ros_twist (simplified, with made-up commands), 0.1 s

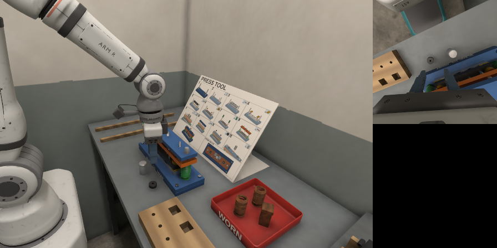R 394 -22 115, 1 1 -100, 30 95 1, 43. Base. Camera 187 -529 490, 48 76 -44, 85 -52 4

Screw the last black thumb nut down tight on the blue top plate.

twist: {linear: {x: -0.020, y: -0.032, z: -0.183}, angular: {x: -0.02, y: 0.00, z: 0.64}}
gripper: {position: 0.043}
cmd_vel: {linear: {x: 0.000, y: 0.000}, angular: {z: 0.00}}
